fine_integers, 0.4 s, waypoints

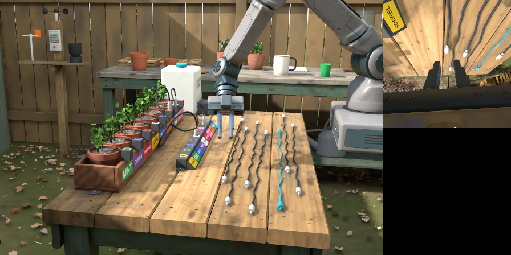R 505 236 117, -9 58 -81, -99 -16 0, 23. Base. Camera 325 1576 487, 20 -95 -25, -98 -21 1
50455,23589,11669,-20178,17228,6624,2277,0,0,0

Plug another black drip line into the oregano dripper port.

49524,28805,4327,-18134,17266,7358,2277,1,0,-4
